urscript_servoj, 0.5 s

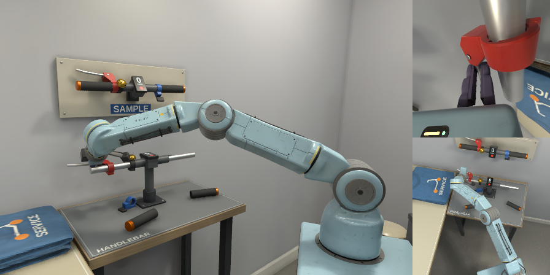R joints -4 63 31 48 113 -69 -162, 857 85 170, 66 -46 -59, -46 37 -81, 7. Torso joints 527. Base. Camera 182 775 410, 35 -92 -16, -93 -36 2
servoj([-0.0617, 1.1075, 0.5491, 0.8376, 1.9763, -1.2013, -2.8331])
rq_move(229)
set_torso([0.527])
set_base([0.000, 0.000, 0.0000])

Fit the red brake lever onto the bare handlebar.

servoj([0.0621, 1.0890, 0.6868, 0.8795, 2.1243, -1.2664, -2.9784])
rq_move(255)
set_base([0.000, 0.000, -0.0001])
